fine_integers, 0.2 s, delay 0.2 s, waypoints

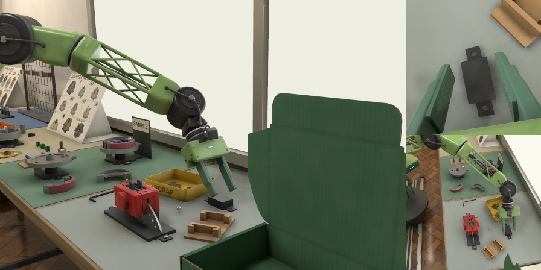R 1186 47 39, 45 -42 -79, -68 -73 0, 51. Base. Camera 1285 -922 395, -15 97 -21, 99 15 -2
118604,4661,3888,25763,-10081,8809,5061,0,0,0

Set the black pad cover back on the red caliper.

118590,4667,2298,25762,-10069,8785,4661,-2,-5,6
